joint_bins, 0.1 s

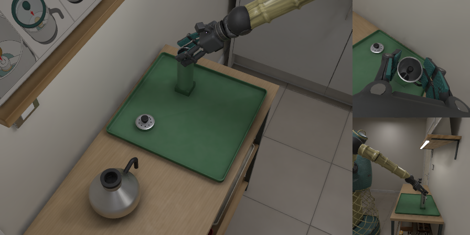R joints 123 32 33 92 -86 -9 -148, 966 -178 192, 65 37 -66, 50 -87 0, 57. Torso joints 674. Camera 382 655 1223, 35 -47 -81, -81 -59 -1

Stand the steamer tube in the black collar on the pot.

129 130 131 129 132 124 123 107 128
